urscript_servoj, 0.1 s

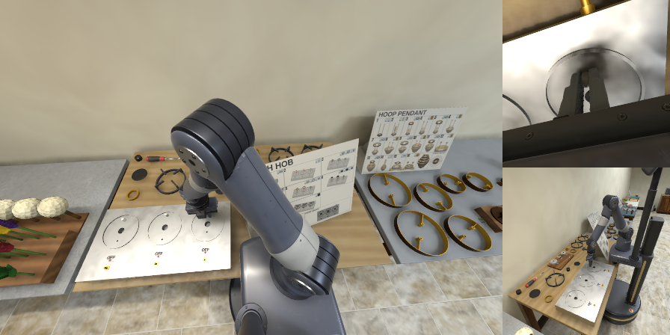R joints -53 44 103 0 32 53, 290 312 78, 0 1 -100, -1 -100 -1, 10. Torso joints 582. Base. Camera 12 147 779, 59 -5 -81, -9 -100 0
servoj([-0.9314, 0.7669, 1.8061, 0.0080, 0.5633, 0.9298])
rq_move(231)
set_torso([0.582])
set_base([0.000, 0.000, 0.0000])

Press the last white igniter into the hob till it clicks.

servoj([-0.9324, 0.8018, 1.8059, 0.0115, 0.5312, 0.9273])
rq_move(255)
set_torso([0.581])
set_base([0.000, 0.000, 0.0001])
